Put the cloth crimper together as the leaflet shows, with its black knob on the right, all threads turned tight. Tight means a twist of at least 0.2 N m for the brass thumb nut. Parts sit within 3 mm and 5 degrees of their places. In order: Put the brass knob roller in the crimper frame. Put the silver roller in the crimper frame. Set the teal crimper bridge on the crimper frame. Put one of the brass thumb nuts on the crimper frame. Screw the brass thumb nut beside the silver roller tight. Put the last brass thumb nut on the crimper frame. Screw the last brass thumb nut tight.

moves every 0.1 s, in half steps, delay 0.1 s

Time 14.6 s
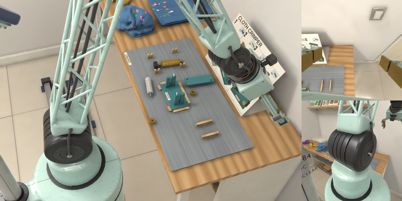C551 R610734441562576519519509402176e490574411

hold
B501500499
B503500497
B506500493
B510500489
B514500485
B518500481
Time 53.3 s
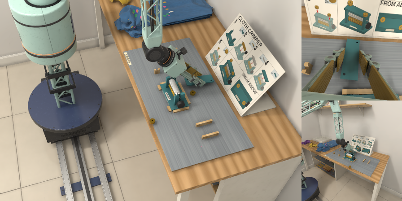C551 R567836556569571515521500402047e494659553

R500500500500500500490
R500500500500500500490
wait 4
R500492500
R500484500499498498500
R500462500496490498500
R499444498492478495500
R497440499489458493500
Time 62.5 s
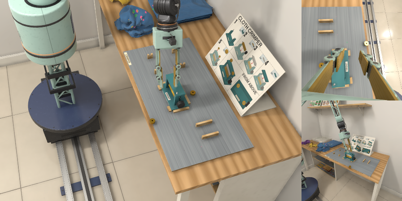C551 R526804521504590457401500489050e480620580

R479514471519512500500
R480516472521512499500
R478518469521512499500
R479520471521514499500
R479522471521514499500
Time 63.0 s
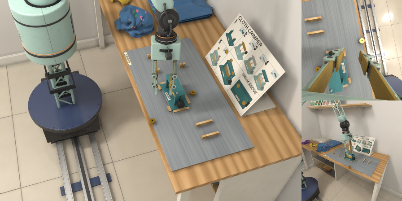C551 R521808513500596473400500501050e475623567

R478524469523514499500
R477530467527516497500
R479536466526516496500
R480536468523514495500
R483532473514508496500
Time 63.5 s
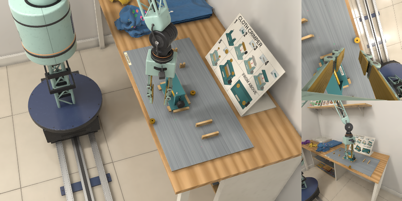C551 R516815504498600493401499515050e470630551

R488526481507504496500
R493514493
hold
R498500501498500501500
hold
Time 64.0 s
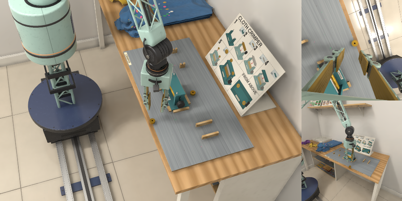C551 R513820500500600501402500519050e468635543

R500500500
R500500500
R498510497500496500500
R497524492500492500500
R491536482500482500500
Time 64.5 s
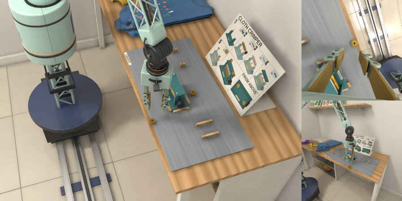C551 R513821500500600500402500518050e469636543

R488540474500470500500
R486546471500468500500
R488550474499472498500
R490546485499484498500
R495536496
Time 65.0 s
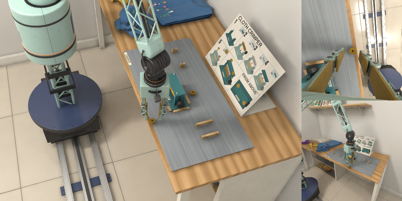C551 R510832494500600501400500496050e470645536

R500524500
R503516501
hold
hold
hold
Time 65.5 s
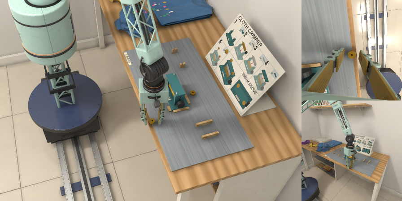C551 R510838494500600500400500493050e471649534

hold
R500500500500498500460
R500500500500498500460
R500500500500500500460
R500500500500502500460
R498500501500500500463
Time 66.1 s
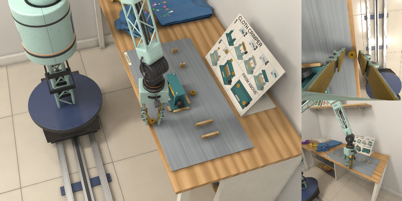C551 R510838494500600500400500493037e471649534

hold
R500500500
hold
hold
hold
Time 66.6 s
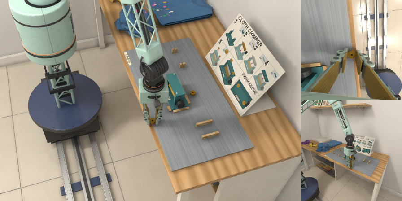C551 R510838494500600500400500493025e471649534

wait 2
R500494500
R500484500
R501460502500498500500
R503436505500492500500
R516410518501474502500
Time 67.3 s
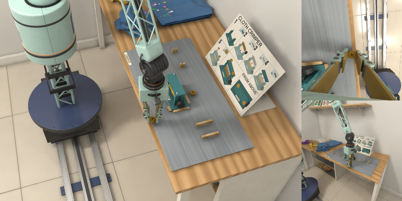C551 R510832494501600500400501491025e470646535

R532400532501456502500
R552406552501448502500
R563424566501446502500
R573448577501446502500
R575468578501450502500
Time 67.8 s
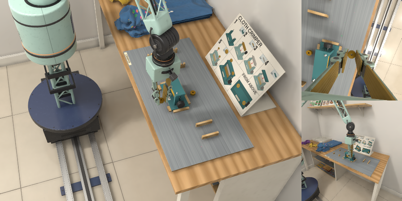C551 R521810506500600499412500453025e469630549

R567486569503460501500
R555500557503472498500
R536506539503484498500
R521508525
R509506511
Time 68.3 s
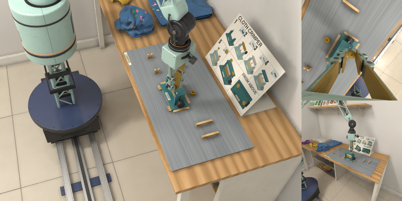C551 R535808520499600499428499431025e477629562

hold
hold
hold
R503504498
R506508494
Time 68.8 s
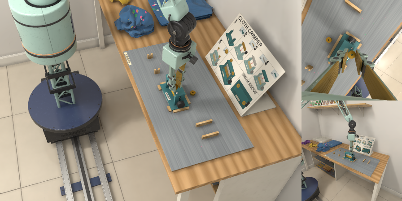C551 R535808521500600500427500431025e478629562

R510512489
R513514487
R511516491
R502516496499500498500
R500512500
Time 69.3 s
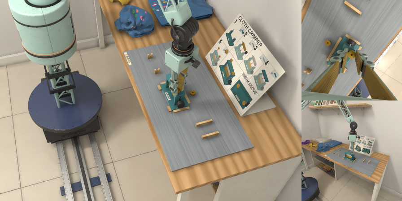C551 R538812519499600500427500431025e480633560

R500506500
hold
hold
hold
hold
R500502500500532500500
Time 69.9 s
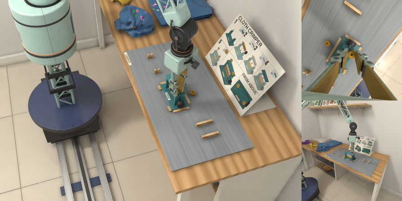C551 R538813519500600500427500431025e480634560

R500504500500566500500
R500506500500584500500
R500504500500584500500
R500504500500584500500
R500504500500584500500
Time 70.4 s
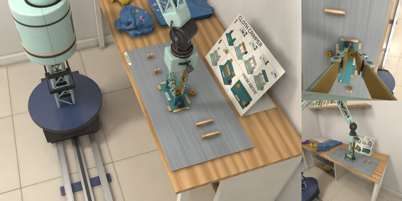C551 R538814519500600500403500477025e481634559

R500504500500586500500
R500504500500584500500
R500504500500584500500
R500504500500584500500
R500504500500584500500
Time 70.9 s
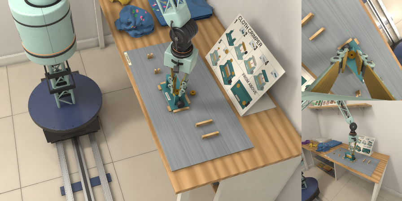C551 R538814519500600500414500550025e481634559

R500504500500584500500
R500504500500584500500
R500504500500586500500
R500504500499586498500
R502504499500584500500
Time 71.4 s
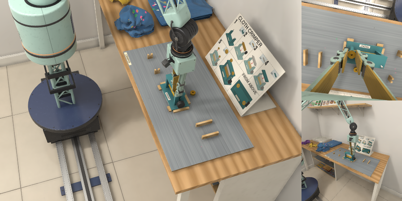C551 R538814519500600500472500596025e481634559

R502504499500584500500
R502504499500584500500
R500504500499584498500
R502504499499584498500
R502504499500584500500
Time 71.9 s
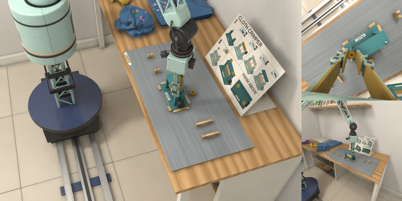C551 R538814519500600500546500589025e481634559

R502504499500584500500
R502504499500586500500
R502504499500586500500
R502504499500584500500
R499504498499584498500
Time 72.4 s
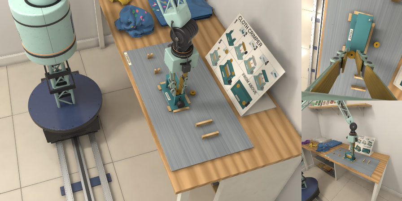C551 R538814519499600500594501533025e481635559

R499504498499584498500
R500504500500584500500
R500504500500584500500
R500504500500586500500
R499504498499586498500
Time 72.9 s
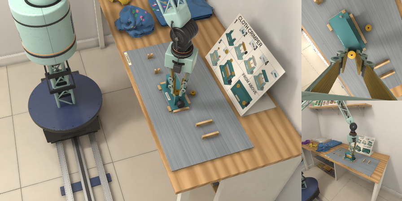C551 R538814519500600500591500459025e481635559

R499504498502584499500
R500504500500584500500
R500504500500584500500
R500504500500584500500
R500504500500584500500
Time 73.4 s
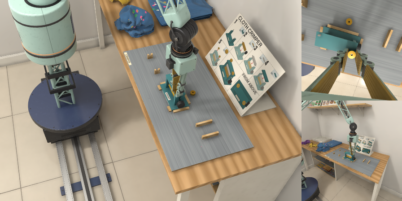C551 R538814519500600500531500405025e481635559

R500504500500584500500
R500504500500584500500
R500504500502580499500
R500504500500552500500
hold
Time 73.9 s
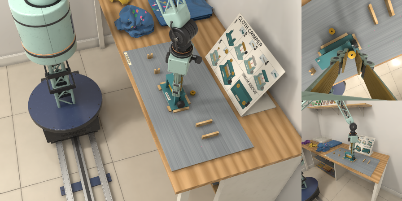C551 R538814519500600500465500406025e481635559

hold
hold
R500504500502498499510
R500504500500498500509
R500504500500492500500
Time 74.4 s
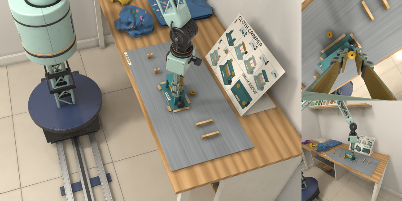C551 R538815519500600500457500410025e481635559

R500500500500480500500
R499498498500454500500
R500498500500428500500
R501500502500416500500
R500498500500412500500
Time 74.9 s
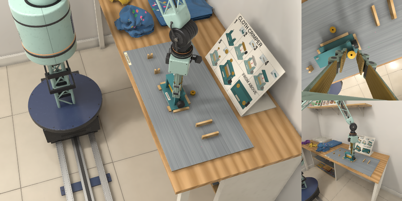C551 R538815519500600500486500401034e481635559

R500498500500412500500
R500498500500414500500
R500498500500416500500
R500500500500416500500
R500500500500416500500
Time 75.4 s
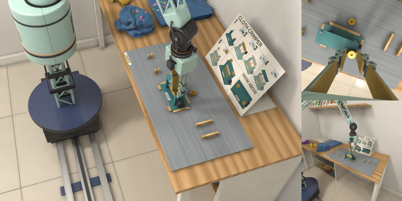C551 R538814519500600500559500419034e481635559

R500500500500416500500
R500500500500416500500
R500500500500416500500
R500500500500418500500
R500500500500418500500
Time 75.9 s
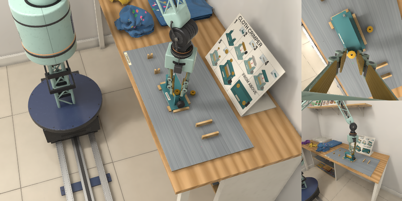C551 R538814519500600500598500482034e481635559

R500500500500416500500
R500500500500416500500
R500500500500416500500
R500500500500416500500
R500500500500416500500
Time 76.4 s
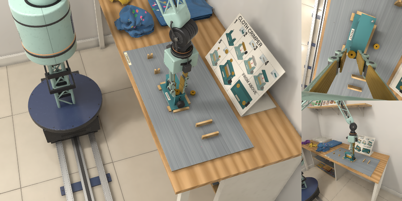C551 R538814519500600500584500554034e481635559

R500500500500416500500
R500500500500416500500
R500500500500416500500
R500500500500416500500
R500500500500416500500
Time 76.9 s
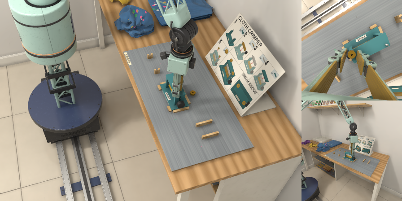C551 R538814519500600500524500597034e481635559

R500500500500416500500
R500500500500416500500
R500500500500418500500
R500500500500418500500
R500500500499416498500
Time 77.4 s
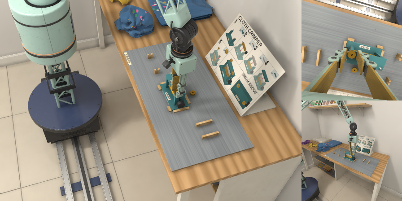C551 R538814519500600500451500587034e481635559

R500500500499416498500
R500500500500416500500
R500500500500416500500
R500500500500416500500
R500500500500416500500
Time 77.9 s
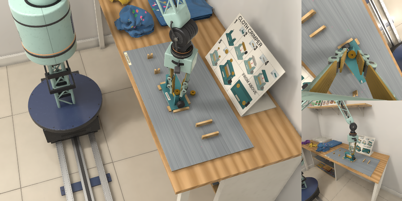C551 R538814519500600500405500530034e481635559

R500500500500416500500
R500500500500416500500
R500500500500418500500
R500500500500416500500
R500500500500426500500
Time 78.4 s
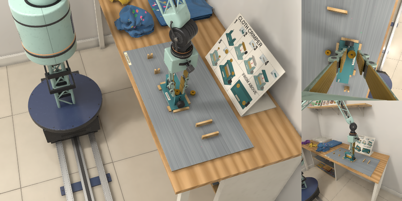C551 R538814519500600500413500451034e481635559

R500500500500456500500
R500500500
hold
hold
R500500500500502500466
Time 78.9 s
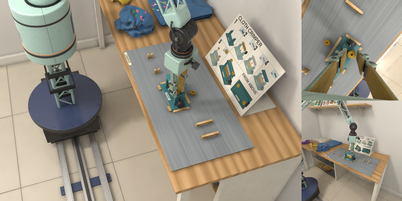C551 R538814519500600500429500429034e481635559

hold
R500500500500508500500
R500500500500518500500
R500500500500544500500
R500500500500568500500
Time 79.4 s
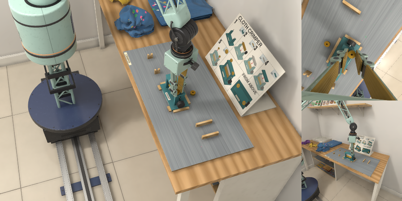C551 R538814519500600500423500436026e481635559

R500500500500582500500
R500500500500584500500
R500500500500584500500
R500500500500584500500
R502500499500584500500
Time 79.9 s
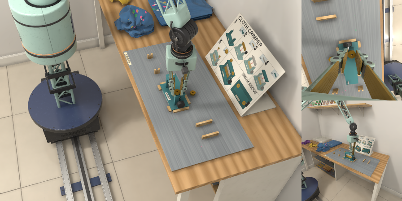C551 R538814519500600500400500504026e481635559

R502500499500584500500
R502500499499584498500
R500500500499584498500
R502500499500584500500
R502500499500584500500
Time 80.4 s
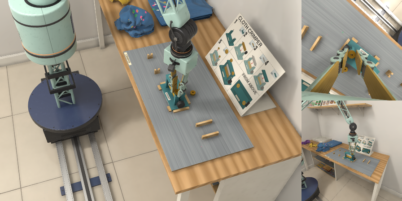C551 R538814519500600500430501571026e481634559

R502500499500584500500
R502500499499584498500
R502500499499584498500
R502500499499584498500
R502500499500584500500
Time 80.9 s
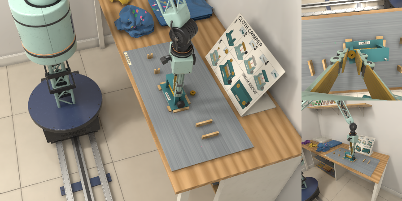C551 R538815519500600499497501600025e481635559

R500500500502584499500
R499500498500584500500
R499500498499584498500
R500500500500584500500
R500500500500584500500
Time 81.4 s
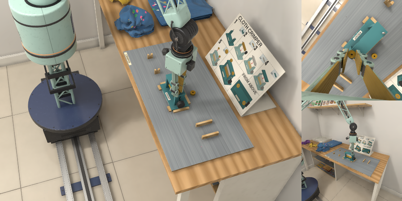C551 R538815519500600499567500575024e481635559

R500500500500584500500
R500500500499584498500
R500500500500584500500
R500500500500584500500
R500500500502584499500
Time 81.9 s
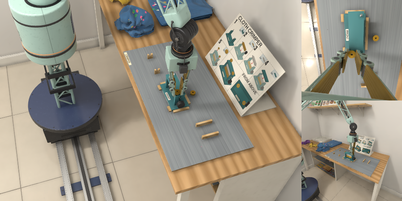C551 R538815518500600499600500509024e481635559

R500500500500584500500
R500500500500586500500
R501500502499584498500
R501500502499584498500
R501500502499586498500
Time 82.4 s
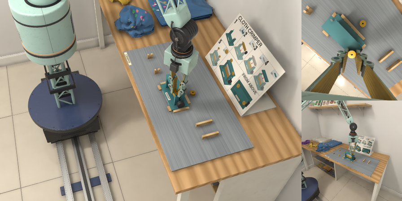C551 R538815519500600500578500438024e481635559

R502500499500586500500
R502500499501588497500
R502500499501588497500
R503500501499588498500
R503500501500586500500
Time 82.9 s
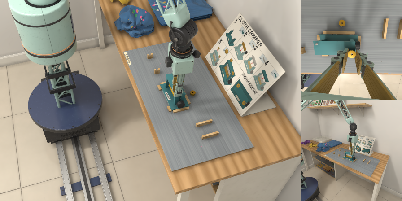C551 R537815519500600500512500401024e481635559

R503500501500586500500
R502500499501574497500
R502500499499542498500
R502500499499514498500
hold
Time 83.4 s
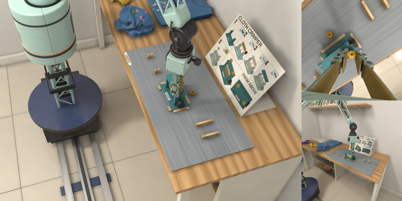C551 R537815519500600500456500410024e481635559

hold
R502500499500498500510
R502500499500496500500
R502500499500490500500
R500500500500480500500
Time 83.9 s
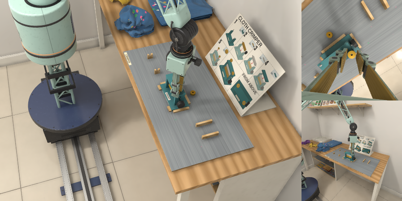C551 R538815519500600500457500410034e481635559

R500500500500454500500
R500500500500428500500
R500500500500416500500
R500500500500414500500
R500500500500416500500
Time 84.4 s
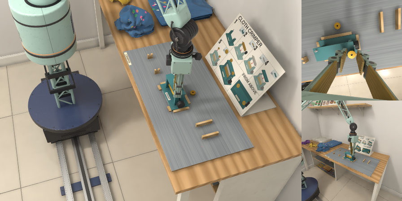C551 R538815519500600500508500400034e481635559

R500500500500416500500
R500500500500416500500
R500500500500416500500
R500500500500416500500
R500500500500416500500
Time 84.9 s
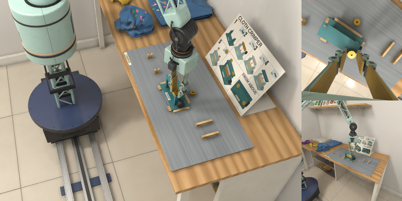C551 R538815519500600500574500433034e481635559

R500500500500416500500
R500500500500416500500
R500500500500416500500
R500500500500416500500
R500500500500416500500
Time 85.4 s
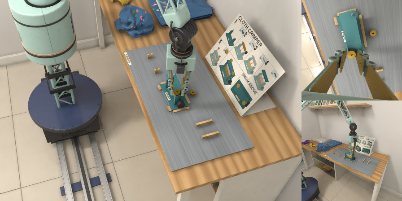C551 R538815519500600500600500502034e481635559

R500500500500416500500
R500500500500416500500
R500500500498418501500
R500500500498418501500
R500500500500416500500
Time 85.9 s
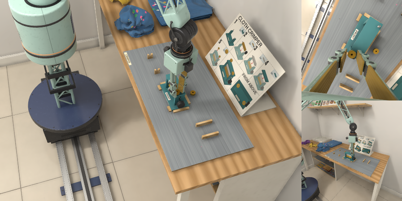C551 R538815519500600499572500570034e481635559

R500500500500416500500
R500500500500416500500
R500500500500416500500
R499500498500416500500
R500500500498416501500
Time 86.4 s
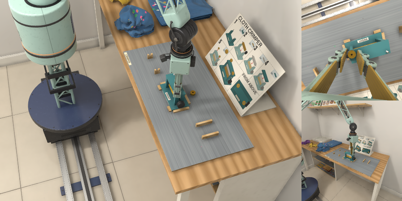C551 R538815519501600500504500600034e481635559

R501500502498416501500
R501500502500416500500
R499500498500416500500
R499500498500416500500
R500500500500416500500
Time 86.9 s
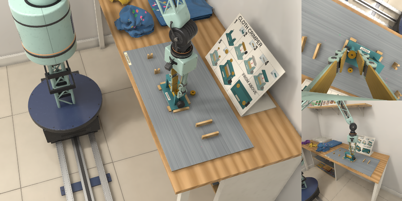C551 R538815519501600500434501576034e481635559

R500500500500416500500
R500500500498416501500
R500500500498416501500
R501500502500416500500
R500500500500418500500
